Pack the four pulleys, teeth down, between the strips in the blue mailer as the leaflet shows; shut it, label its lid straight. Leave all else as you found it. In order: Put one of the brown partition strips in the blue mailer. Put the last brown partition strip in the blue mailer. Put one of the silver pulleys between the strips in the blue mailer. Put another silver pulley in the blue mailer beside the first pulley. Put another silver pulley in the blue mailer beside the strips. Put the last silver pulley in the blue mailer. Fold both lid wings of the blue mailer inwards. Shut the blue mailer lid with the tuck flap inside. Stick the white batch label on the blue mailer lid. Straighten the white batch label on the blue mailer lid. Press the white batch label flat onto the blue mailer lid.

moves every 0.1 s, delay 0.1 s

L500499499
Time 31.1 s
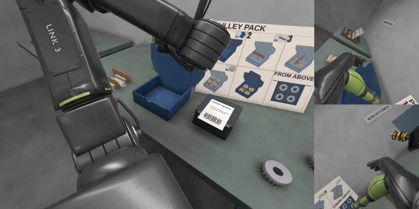C543 R620559268513494599593466486096t515488623i521606624m504606625r487607622l472604602e577619168 L517531360541525588590505456096t515512623i521394624m504394625r487393622l472396602e454498325 E562543

R500498499 L500498499
R500494499e500495500 L501494500e500495500
R501488499e500489500 L501488500e501489500
R501483500e499483500 L500483500e501483501
R501480500e500479500 L500480499e500479500
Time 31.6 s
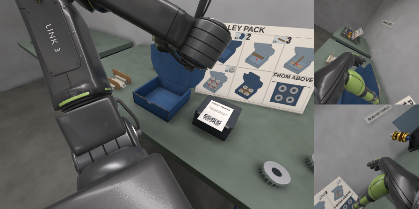C543 R620558268513494599593466486096t515488623i521606624m504606625r487607622l472604602e578619168 L517530360541525588590505456096t515512623i521394624m504394625r487393622l472396602e454498325 E562543

R500476500e502477501 L500476499e499478499
R500473499e504477501 L501473499e498479498
R500475499e502478501 L501475500e499480499
R500479499e500479500 L500478500e500479500
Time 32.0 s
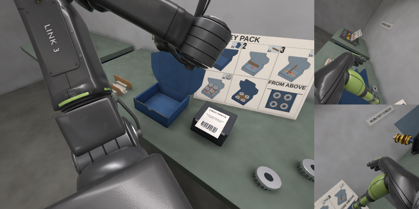C543 R620557268513494599593466486096t515488623i521606624m504606625r487607622l472604602e579619168 L517529360541525588590505456096t515512623i521394624m504394625r487393622l472396602e453498325 E562543

R500480500e499479500 L500479499e500479500
R500479500e500479500 L500478499e500479500
R501478499e501479500 L500478499e500479500
R501479499e500480500 L500479499e500479500
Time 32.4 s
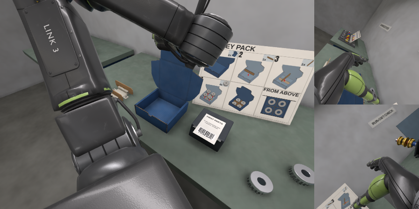C543 R620557268513494599593466486096t515488623i521606624m504606625r487607622l472604602e579619168 L517529360541525588590505456096t515512623i521394624m504394625r487393622l472396602e453498325 E562543

R500479499e500480500 L500479499e500479500
R500479499e499480500 L500479500e501479500
R500479499e499479500 L500479500e501479500
R500479500e500479500 L500479499e501479501
